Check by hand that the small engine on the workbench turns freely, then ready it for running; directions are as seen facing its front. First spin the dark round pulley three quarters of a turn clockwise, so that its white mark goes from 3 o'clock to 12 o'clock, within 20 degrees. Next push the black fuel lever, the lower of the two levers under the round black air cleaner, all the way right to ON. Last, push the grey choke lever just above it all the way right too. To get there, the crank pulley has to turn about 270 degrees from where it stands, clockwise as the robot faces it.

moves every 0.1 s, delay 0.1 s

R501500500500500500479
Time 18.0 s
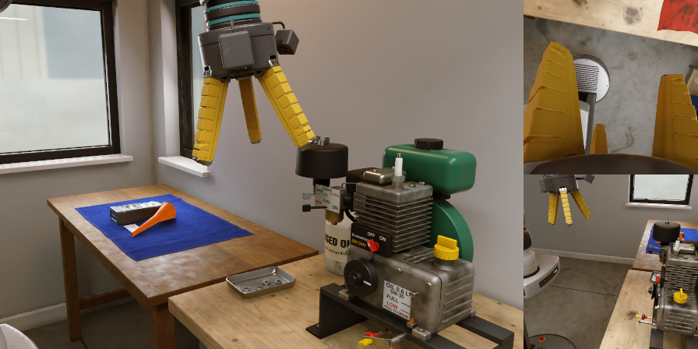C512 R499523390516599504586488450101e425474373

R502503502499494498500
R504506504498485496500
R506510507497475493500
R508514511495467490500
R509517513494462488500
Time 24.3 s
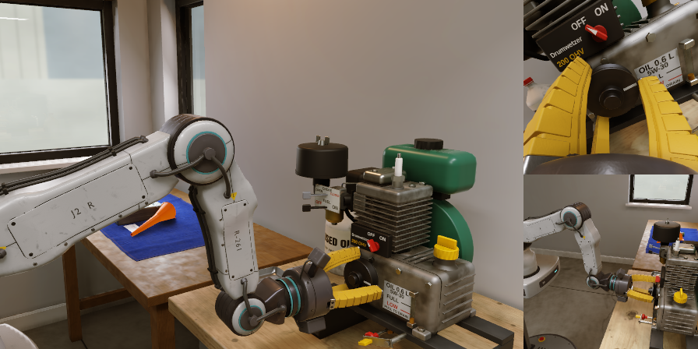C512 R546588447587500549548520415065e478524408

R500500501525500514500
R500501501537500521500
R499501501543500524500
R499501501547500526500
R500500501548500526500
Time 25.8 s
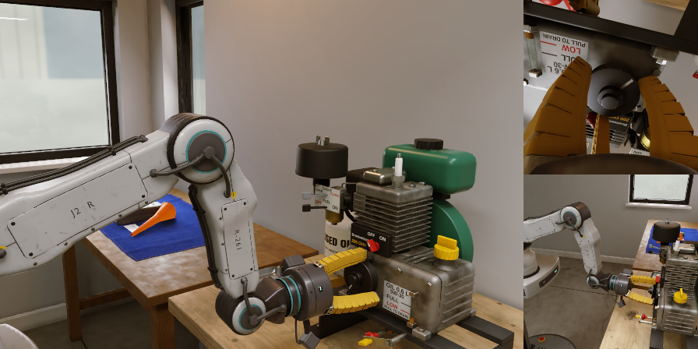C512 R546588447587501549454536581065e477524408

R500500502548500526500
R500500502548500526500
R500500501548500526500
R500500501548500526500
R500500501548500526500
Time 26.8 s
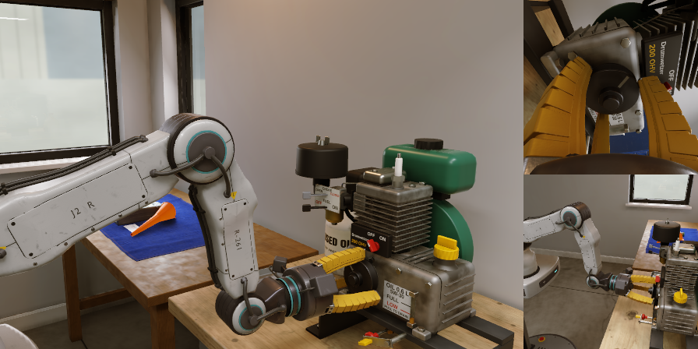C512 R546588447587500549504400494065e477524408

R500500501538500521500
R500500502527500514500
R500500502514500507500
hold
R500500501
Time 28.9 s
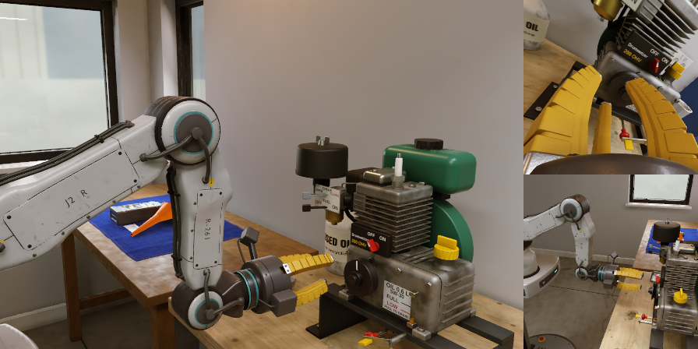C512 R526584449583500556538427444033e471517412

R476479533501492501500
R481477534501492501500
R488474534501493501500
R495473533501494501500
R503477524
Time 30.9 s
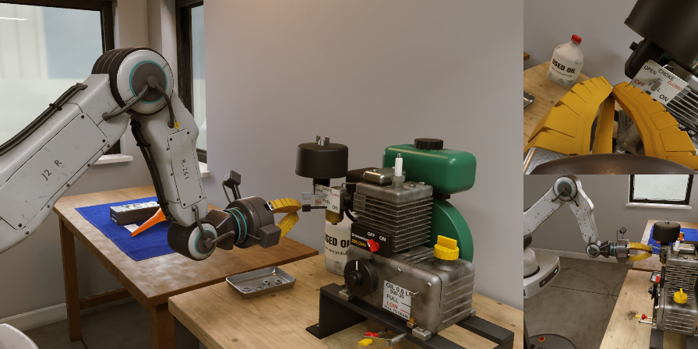C512 R517564473572500569549429449001e456502414

R508501481500504500500
R509500481500504500500
R513500480500504500500
R516500481500504500500
R517500484500504500500
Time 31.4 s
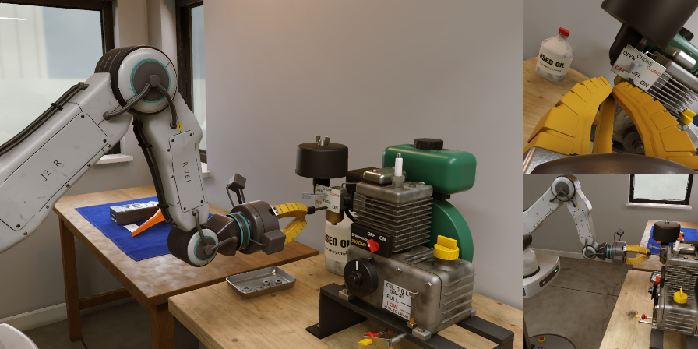C512 R521565464576500565545429446001e458502412

R516500488500503500500
R511500493
R506500496501501501500
hold
hold
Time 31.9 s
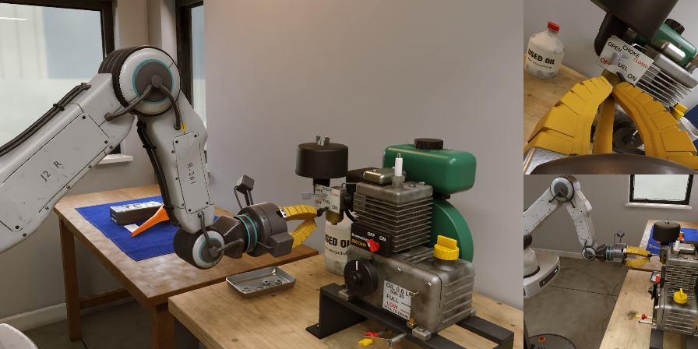C512 R524565461578500562544429445001e460502410

R497500504500498500500
R488500513500496500500
R482498523500494500500
R481495526500494500500
R487488521500495500500
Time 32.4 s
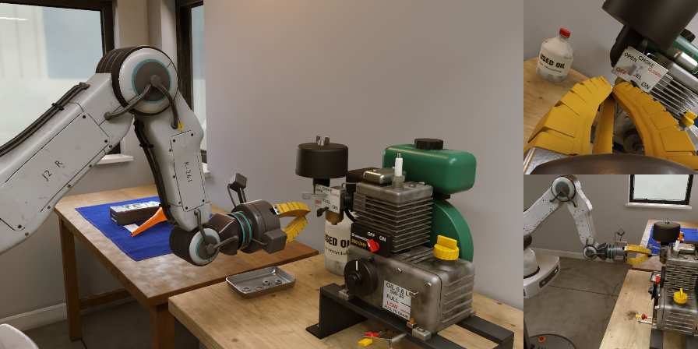C512 R519564468575500567547429447001e458502412

R494484511
R501487498500500501500
R506492489500502501500
R508497483500503500500
R509499481500504500500
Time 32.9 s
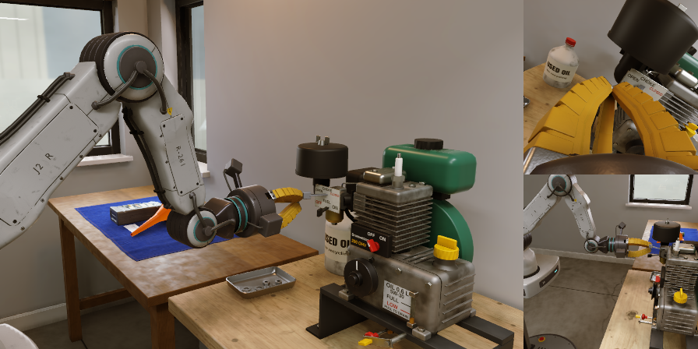C512 R518559470574501568548429448001e454497411

R513499479501504500500
R516499480501505500500
R517499484501504500500
R516499488500503500500
R512499492500502500500
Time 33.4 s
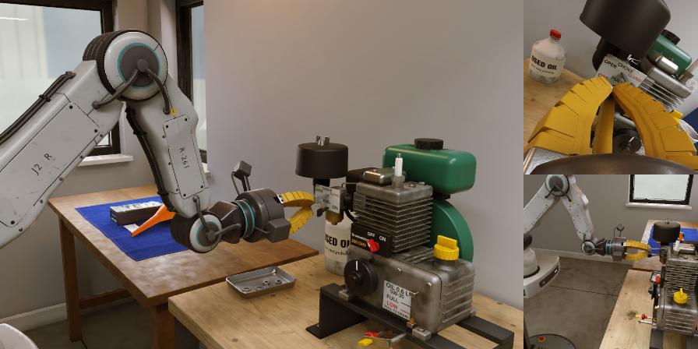C512 R523559462578500563545429445001e456497407

hold
hold
R494499494499500502500
R483499490497499505540
R475500483493499509540
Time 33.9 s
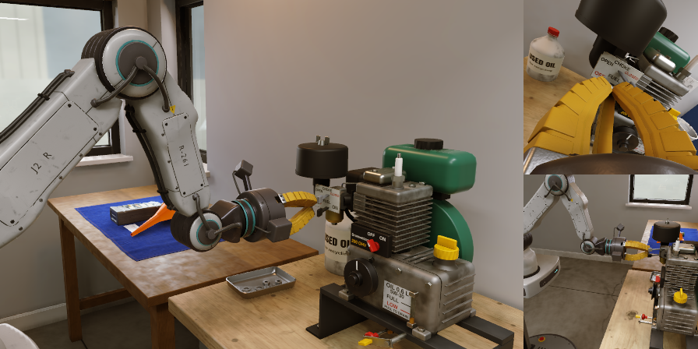C512 R522559460578503562546429446001e455496406

R472500480490499512540
R472500479489500514540
R474499479489500514540
R477499481488500514540
R478498482488500514540
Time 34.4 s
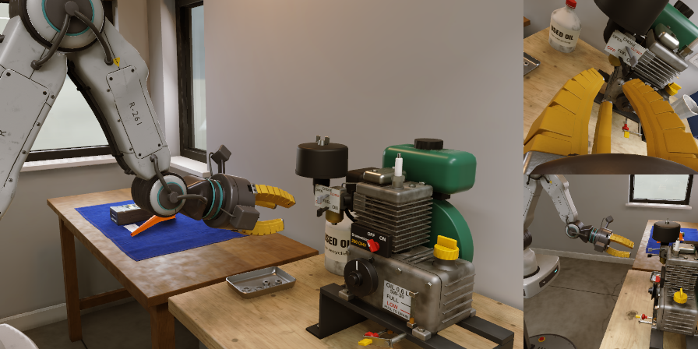C512 R508558450574531560562433459034e440482394

R479498483488500514540
R480497484488500515540
R482497485488500515540
R483496486489500514537
R484496486489500514500
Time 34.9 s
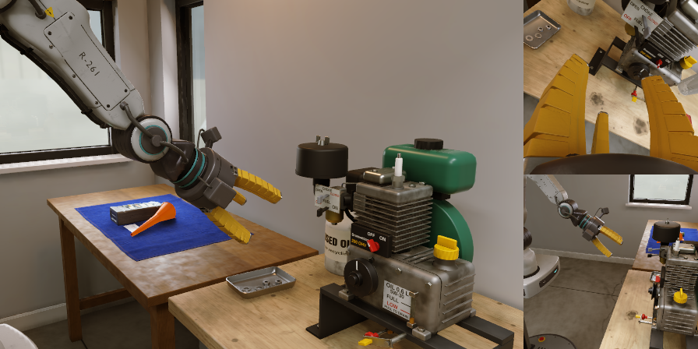C512 R497556441561561550578444473077e423474381

R485495487488500515500
R486495488488500515500
R488495489489500514500
R491496492491500511500
R494497494493500508500
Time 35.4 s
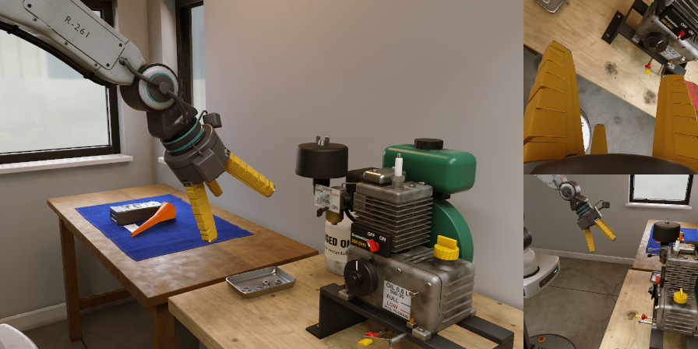C512 R489553435543583535590460482101e417473376

R497499497
hold
hold
hold
hold
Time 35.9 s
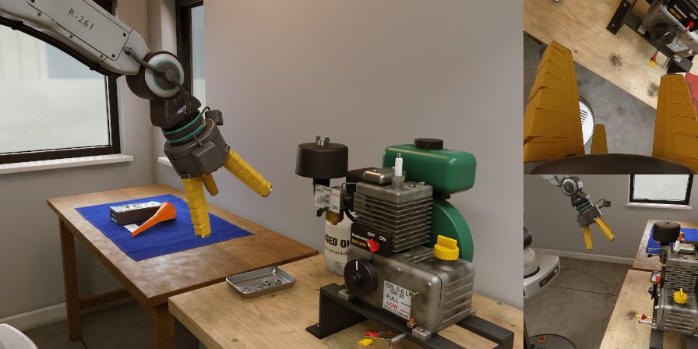C512 R488553434539586532592464484101e417473376

hold
hold
hold
hold
hold
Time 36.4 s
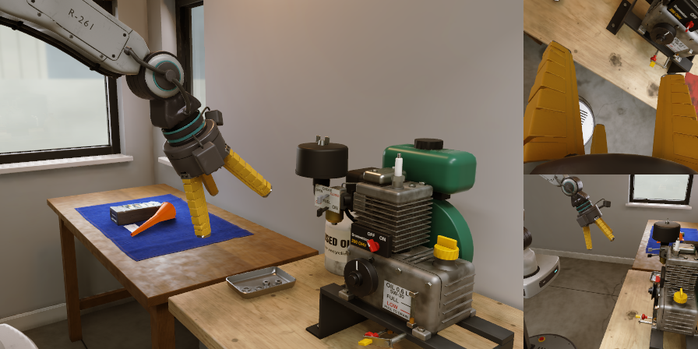C512 R488553434539586532592464484101e417473376

done
